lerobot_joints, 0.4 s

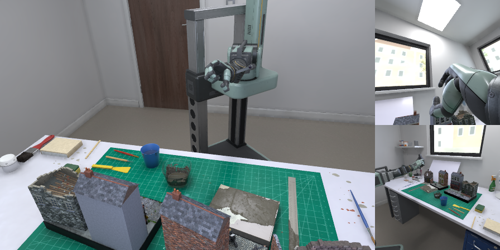R joints 46 95 24 24 62 17 -30, 496 -503 1120, 73 -61 -30, -19 -61 77, 16, tips 17 25 106, 17 67 107, 6 43 73, -10 40 65. Torso joints 535. Camera 1127 -962 1413, -77 41 -50, 50 87 -5
{"j1.pos": 45.8, "j2.pos": 95.4, "j3.pos": 23.7, "j4.pos": 23.8, "j5.pos": 62.4, "j6.pos": 17.2, "j7.pos": -29.7, "grip.pos": 16, "thumb_x.pos": 16.7, "thumb_y.pos": 24.6, "thumb_z.pos": 105.7, "index_x.pos": 17.4, "index_y.pos": 67.1, "index_z.pos": 107.0, "middle_x.pos": 6.0, "middle_y.pos": 43.4, "middle_z.pos": 73.0, "ring_x.pos": -9.8, "ring_y.pos": 40.3, "ring_z.pos": 65.3, "t1.pos": 535.0}

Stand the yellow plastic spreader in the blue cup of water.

{"j1.pos": 60.9, "j2.pos": 94.6, "j3.pos": 45.2, "j4.pos": 45.2, "j5.pos": 55.1, "j6.pos": -5.9, "j7.pos": -35.8, "grip.pos": 19, "thumb_x.pos": 16.7, "thumb_y.pos": 23.2, "thumb_z.pos": 106.5, "index_x.pos": 16.3, "index_y.pos": 70.0, "index_z.pos": 108.1, "middle_x.pos": 6.0, "middle_y.pos": 43.4, "middle_z.pos": 74.8, "ring_x.pos": -9.8, "ring_y.pos": 40.2, "ring_z.pos": 66.4, "t1.pos": 535.0}
